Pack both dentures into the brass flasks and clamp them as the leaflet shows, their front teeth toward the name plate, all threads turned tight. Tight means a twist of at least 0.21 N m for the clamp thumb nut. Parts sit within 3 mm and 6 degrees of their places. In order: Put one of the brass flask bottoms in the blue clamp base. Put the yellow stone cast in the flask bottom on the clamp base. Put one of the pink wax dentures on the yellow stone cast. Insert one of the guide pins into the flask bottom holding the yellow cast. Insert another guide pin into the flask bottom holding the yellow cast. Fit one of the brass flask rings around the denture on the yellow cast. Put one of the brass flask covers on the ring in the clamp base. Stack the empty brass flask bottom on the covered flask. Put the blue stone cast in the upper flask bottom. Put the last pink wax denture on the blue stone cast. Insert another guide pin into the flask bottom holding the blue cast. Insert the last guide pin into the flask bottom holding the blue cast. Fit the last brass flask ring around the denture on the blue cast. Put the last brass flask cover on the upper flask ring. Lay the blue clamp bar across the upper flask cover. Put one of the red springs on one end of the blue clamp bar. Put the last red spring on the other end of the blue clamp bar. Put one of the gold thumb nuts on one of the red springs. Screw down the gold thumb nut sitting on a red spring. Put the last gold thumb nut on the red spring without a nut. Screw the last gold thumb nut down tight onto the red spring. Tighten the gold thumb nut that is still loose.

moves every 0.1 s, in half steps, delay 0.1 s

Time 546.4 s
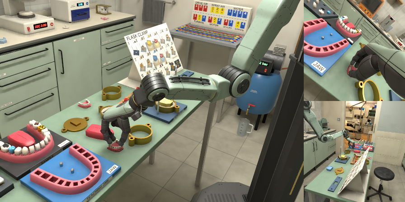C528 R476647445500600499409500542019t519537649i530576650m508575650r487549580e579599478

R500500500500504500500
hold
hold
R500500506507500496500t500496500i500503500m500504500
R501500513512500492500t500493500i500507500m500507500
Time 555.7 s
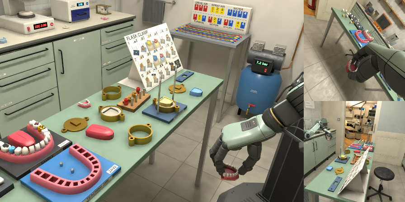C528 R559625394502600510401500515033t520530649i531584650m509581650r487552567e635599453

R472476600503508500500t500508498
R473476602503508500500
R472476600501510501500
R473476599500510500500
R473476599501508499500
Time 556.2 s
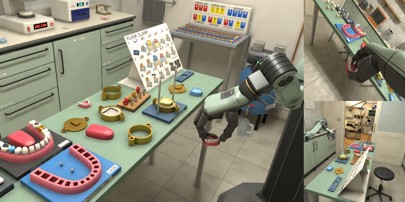C528 R552618422503599510403501523033t520530649i531584650m509581650r487552567e634603465

R473476599503508500500
R470476599503508500500
R470476599503508500500
R473476599503508500500
R473476599500508500500
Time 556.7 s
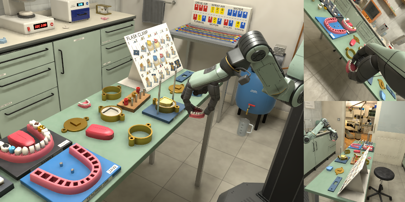C528 R544612449504599510405501530033t520530649i531584650m509581650r487552567e631604474

R473476599500510500500
R472474600503510500500
R470474599503508500500
R472474598501508501500
R473476599501508501500
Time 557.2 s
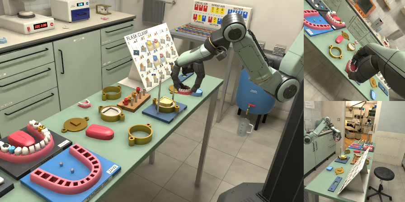C528 R536605477506599509408502538033t520530649i531584650m509581650r487552567e625603482

R472476600501508501500
R473478599500508500500
R473488599500508500500
R475508592503508500500
R482548567503506500500
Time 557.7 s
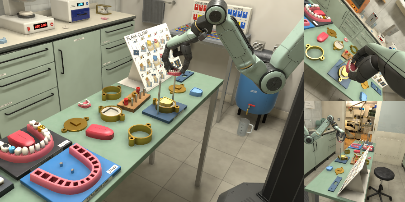C528 R529599505506599508411502545033t520530649i531584650m509581650r487552567e617600492

R489584539501504501500
R494602524
R498606518501502501500
R498602515
R497594511501502501500
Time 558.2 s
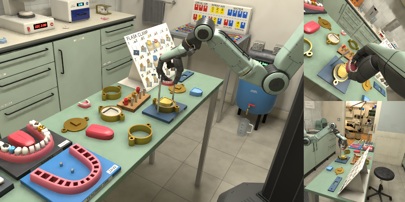C528 R525620517507599509412502548033t520530649i531584650m509581650r487552567e625604495

R500572506
R501548499
R500524497
hold
R501500499
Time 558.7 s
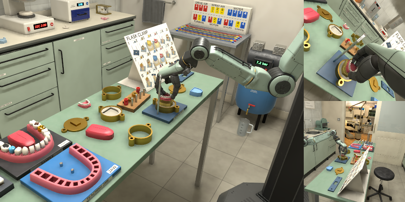C528 R525637519507599509413502549033t520530649i531584650m509581650r487552567e631606495

hold
hold
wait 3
Rt502507498m499496499
R500502500499500501500
R500506500
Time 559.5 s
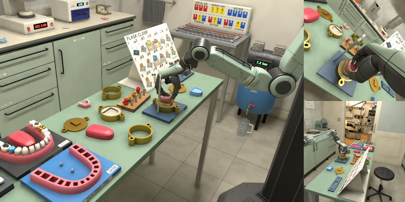C528 R525637519506599509413501549033t520530648i531584650m508581650r487552567e631606495

R500508503500500503500
R500506503
R500506500
hold
R500504500
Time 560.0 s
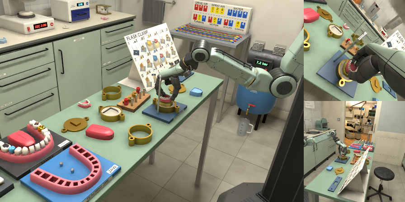C528 R525639519505600509413500549033t521530648i531584650m508581650r487552567e632606495

R500506500
hold
R500504500
R500504500t500507499i500495499m499497499
R501504499
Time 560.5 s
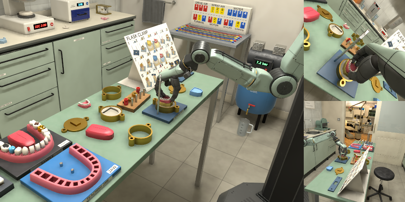C528 R525640519505600509413500549033t521530648i531584650m508581650r487552567e633606495

hold
R500502500
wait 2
R500500500t501506499i500497499m500498499
R500498500t500502500i500499500m500499500
Rt500499500i500501500m500501500
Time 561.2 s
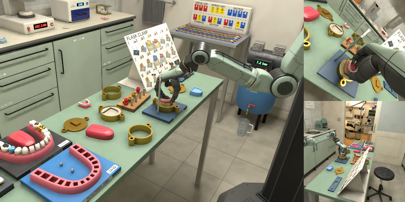C528 R525641519505600509413500549034t520529648i530583650m508581650r487552567e633606495

hold
Rt500499500i500501500m500501500
R500496500t500499500i500502500m500501500
R500482500t500497500i500504500m500503500
R500466500t500496500i500506500m500507500r500499504
R500458500i500504500r500497507
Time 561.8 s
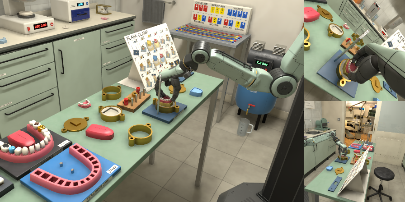C528 R525639519505600509413500549039t519527649i530586650m508583650r487552567e633606495

R500462500i500501500m500503500r500497508
R500478500r500498507
Rr500500505
R500500500r500500504
hold
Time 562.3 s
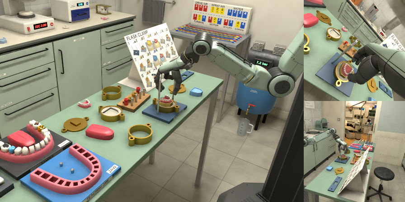C528 R525631519505600509413500549046t519524649i530589650m508589650r487548577e630606496

hold
Rt500496501i500505501m500495498
Rt500485502i497517502m499480485
Rt500473501i493526501m499466461
Rt500470498i492524498m500473452
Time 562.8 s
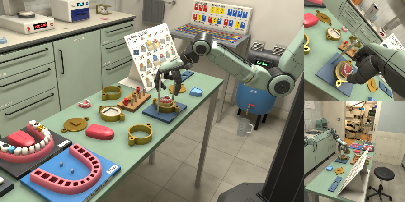C528 R525631519505600509413500549055t519514650i528602652m507573639r487548580e630606496

Rt500479497i493517496m501487461
Rm501497484
Rm500499493
Rm500500496
R500496500t500501500i499498500
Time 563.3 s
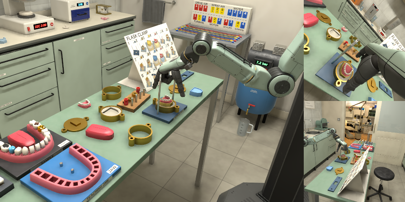C528 R525631519505600509413500549082t519488648i520625649m508552592r487548580e630606496

R500482500t500504501i499494501
R499460501500502500500t500507501i499492501
R491434502499506501500t500509501i500491501
R478416506499512501500t500511500i500490500
R463416512500522503500t500511500i500490500
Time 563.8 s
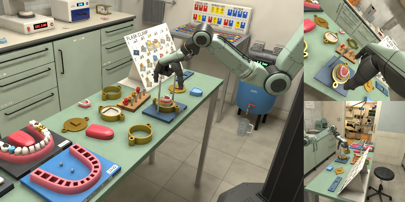C528 R523621520504600508414499552067t519497649i519613650m508552590r487548580e626604496

R448426517498532504500t500510500i500490500
R442436519498536504500t500510500i500490500
R442446519500536506500t500510500i500490500
R444466518501534507500t500510500i500490500
R444490518501534507500t500509500i500489500
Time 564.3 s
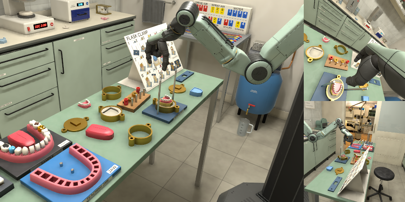C528 R510604524502600506432497573044t519512649i519598650m508552590r487548580e605593496

R447532515501532507500t500510500i500489500
R451572514503528506500t500510500i501489500
R458596513501524504500t500510500i501489500
R464602511501522504500t500510500i500494500
R473598508503518506500t500502500i500499500
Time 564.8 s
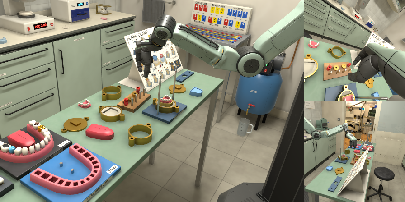C528 R495618529499600506458494591018t519529649i520580650m508552589r487548580e595586496

R478592506501514504500t501504499i501494499m500500499r500500499
R486572505501508504500t500501500i500498500m500501500r500501500
R491546502500504503500r500500501
R499526499t500504499i500497499m500500499r500500499
Rt500502500i500499500m500500501r500499500
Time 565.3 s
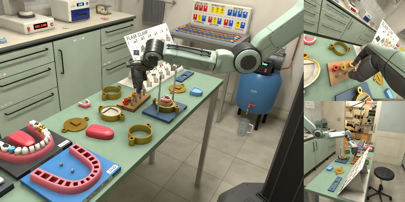C528 R490637530498600507468493594013t520533649i521577650m508553589r487549580e592583495

Rt500502500i500499500m500500501
Rt500504499i500496499m500500499r500500499
Rt500501500i500501500m500500501r500501500
Rm500500501
Rm500500501r500500501
hold
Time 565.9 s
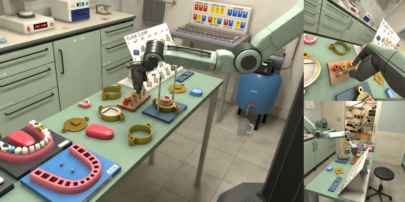C528 R490637530498600507467493594009t520536648i521576650m508552590r487549579e592583495

hold
R501518501501500501500
R501534501
R501536499
R500526500
R500516500
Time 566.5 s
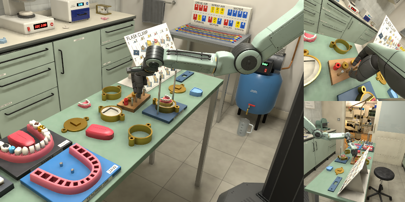C528 R490643530497600508467492594010t520536649i521576650m508552590r487548580e592583495

hold
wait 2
Rt500502500i500499500
Rt500505500i500496500
Rt500505500
Rt500505500i501496500
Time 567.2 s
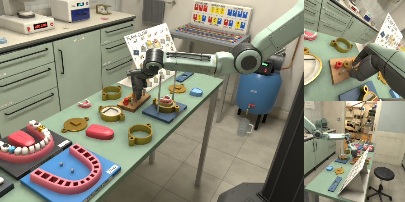C528 R490645530497600508467492594007t520538649i521575650m508552590r487548580e592583495

Rt500504500i501496500
Rt500504500i501496500
Rt500504500i500496500
Rt500502499i500498499
Rt501507497i501493497m500500497r500500498
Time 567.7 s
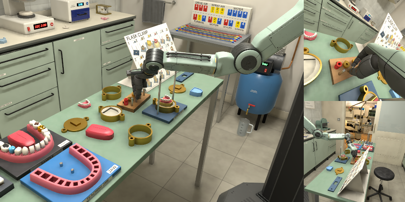C528 R490645530497600508467492594000t520544649i522570650m508552590r487548580e592583495

Rt501513495i502488495m500499496r500500496
Rt501514495i502487495m500500496
Rm500500496r500500496
Rm500500496r500500497
Rm500500496r500500497
